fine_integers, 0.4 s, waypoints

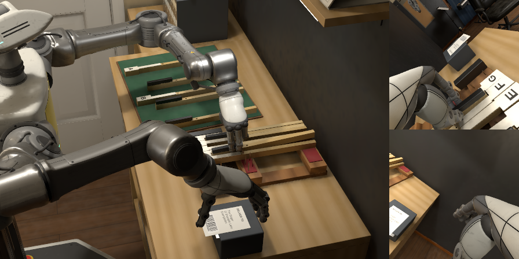R 471 -513 287, 0 0 -100, 100 0 0, 104, tips 9 -10 133, 25 112 135, 7 113 135, -11 113 131. L 612 -84 88, 13 -6 -99, 2 100 -6, 6, tips 16 -37 135, 26 -60 136, 7 -59 136, -11 -46 60. Base. Camera 228 -1284 1152, 17 76 -63, 97 -23 -1
47119,-51277,28676,-22190,-22188,-4,10370,876,-996,13308,2490,11224,13492,653,11268,13535,-1139,11308,13135,61193,-8414,8823,211,30121,-920,596,1632,-3729,13465,2554,-5956,13581,707,-5935,13606,-1089,-4637,5994,0,0,0

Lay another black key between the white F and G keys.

47113,-51253,28692,-22200,-22200,-4,10370,877,-993,13308,2491,11221,13493,655,11266,13535,-1140,11305,13136,61375,-8428,8163,195,30458,-943,0,1733,-5636,12808,2362,-5043,13249,610,-4892,13100,-1087,-4621,6027,-9,-20,-3
